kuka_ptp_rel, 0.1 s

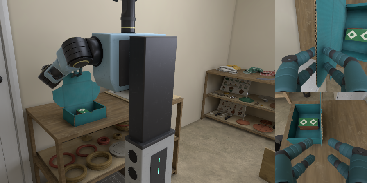R joints 45 36 -30 70 90 -90 16, 555 -200 211, 0 70 -72, 100 -2 -1, 27, tips 19 -22 129, 19 21 129, -19 21 129, -19 -21 129. L joints 58 7 -51 92 29 -105 53, 559 15 279, 45 -1 -90, -90 1 -45, 4, tips 19 10 131, 19 -11 131, -19 -12 131, -19 12 131. Torso joints 767. Base. Camera -670 616 565, 70 -66 -28, -68 -73 2

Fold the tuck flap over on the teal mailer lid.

R: GRIP(9.6)
L: PTP_REL {A1 -0.40, A2 0.33, A3 -0.23, A4 0.99, A5 -0.43, A6 0.02, A7 0.38}
L: GRIP(0.4)
L: SET_thumb({thumb_x 0.0, thumb_y 1.8, thumb_z 0.1})
L: SET_index({index_x 0.0, index_y -1.5, index_z -0.3})
L: SET_middle({middle_x 0.0, middle_y 1.1, middle_z 0.0})
L: SET_ring({ring_x 0.0, ring_y -1.1, ring_z 0.0})
